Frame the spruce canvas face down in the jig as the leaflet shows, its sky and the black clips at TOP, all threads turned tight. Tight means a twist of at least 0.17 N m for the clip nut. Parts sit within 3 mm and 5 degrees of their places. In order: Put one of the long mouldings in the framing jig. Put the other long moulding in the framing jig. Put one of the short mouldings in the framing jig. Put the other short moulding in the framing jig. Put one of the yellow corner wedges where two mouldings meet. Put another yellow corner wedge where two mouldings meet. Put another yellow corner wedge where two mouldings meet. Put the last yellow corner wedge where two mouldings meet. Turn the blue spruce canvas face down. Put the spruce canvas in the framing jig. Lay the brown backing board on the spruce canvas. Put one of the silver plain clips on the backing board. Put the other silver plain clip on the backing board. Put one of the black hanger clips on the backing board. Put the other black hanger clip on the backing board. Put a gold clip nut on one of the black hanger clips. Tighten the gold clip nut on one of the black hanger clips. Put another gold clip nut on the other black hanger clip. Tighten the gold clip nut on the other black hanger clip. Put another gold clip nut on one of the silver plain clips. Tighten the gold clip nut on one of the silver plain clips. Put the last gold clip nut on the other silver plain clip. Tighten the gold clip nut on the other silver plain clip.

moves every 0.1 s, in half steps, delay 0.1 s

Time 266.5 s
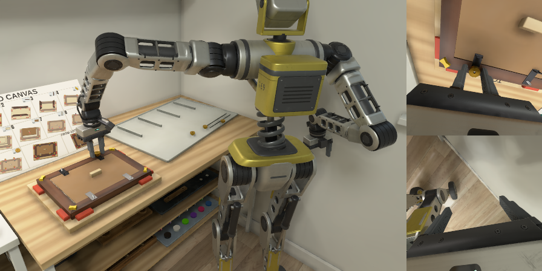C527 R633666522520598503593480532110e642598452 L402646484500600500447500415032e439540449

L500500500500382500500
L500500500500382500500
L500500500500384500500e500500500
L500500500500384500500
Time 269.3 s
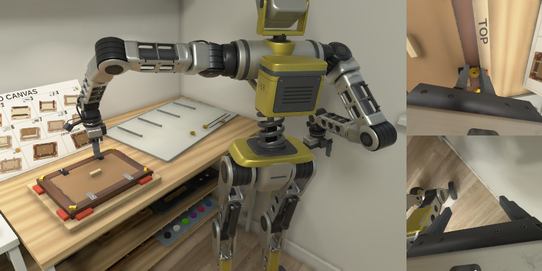C527 R633666522520598503593480532110e642598452 L401646484500600500471500596023e439543446

L504500500500528500500
hold
L502500500
L502500500500500498510
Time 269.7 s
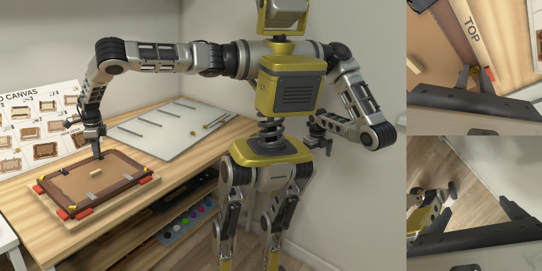C527 R633666522520598503593480532110e642598452 L401646484499600500482500598024e439543446

hold
L502502500
hold
hold
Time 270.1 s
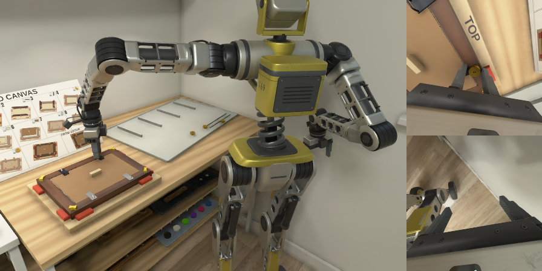C527 R633666522520598503593480532110e642598452 L402647484500600500482500598034e439543446

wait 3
L500486500
L504472504500498500500
L523464518500488500500
L545466535500474500500
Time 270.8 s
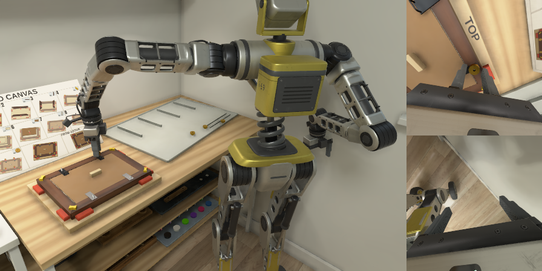C527 R633666522520598503593480532110e642598452 L402644485500600500482500598034e440542445

L568478555500458500500
L585492568500448500500
L594500576500444500500e491508515
L594500576500444500500e487520521
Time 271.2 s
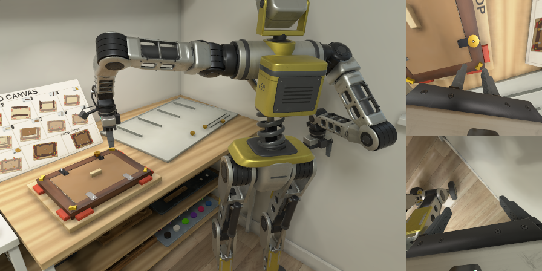C527 R633666522520598503593480532110e642598452 L418639497500600500451500587034e440540445

L594500576500442498500
L596500575500442498500
L594500576500442500500
L594500576500442500500
